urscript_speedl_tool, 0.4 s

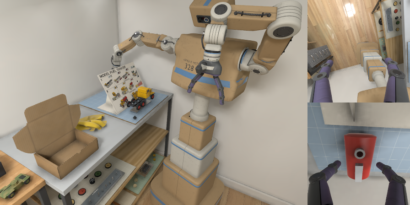R -325 608 1516, -15 99 8, -48 0 -88, 90, tips 0 -54 146, 0 53 147. L 219 312 678, 0 100 0, -72 0 69, 126, tips 0 75 146, 0 -74 147. Base. Camera 690, 1 46 89, 100 -3 0

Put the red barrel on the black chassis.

speedl(in_tool([0.007, 0.002, 0.057, 0.00, 0.01, 0.00]), a=5) # right
rq_move(72) # right
set_thumb([0.000, 0.000, 0.000]) # right
set_index([0.000, 0.000, 0.000]) # right
speedl(in_tool([0.000, 0.000, 0.000, 0.00, 0.00, 0.00]), a=5) # left
rq_move(0) # left
set_thumb([0.000, 0.000, 0.000]) # left
set_index([0.000, 0.000, 0.000]) # left
set_base([0.000, 0.000, 0.000])
